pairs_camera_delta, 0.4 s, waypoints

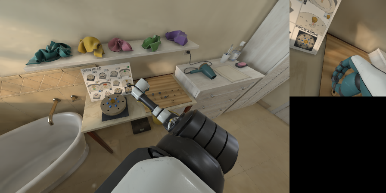R -16 -25 855, 1 67 75, 12 -74 66, 12, tips 15 34 124, 24 61 125, 6 61 125, -10 43 56, -22 42 51. Base. Head -47 48. Camera 1558, 0 -67 -74

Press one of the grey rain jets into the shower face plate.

position x=-117 y=+26 z=-46 rotation rx=+0.0 ry=-4.4 rz=-4.9 grip=-12 thumb thumb_x=+2 thumb_y=+24 thumb_z=-10 index index_x=-2 index_y=-13 index_z=-5 middle middle_x=+0 middle_y=-11 middle_z=-6 ring ring_x=+0 ring_y=+0 ring_z=+1 little little_x=+0 little_y=+0 little_z=+0 | base forward=+0 left=+0 turn_left=+0.0
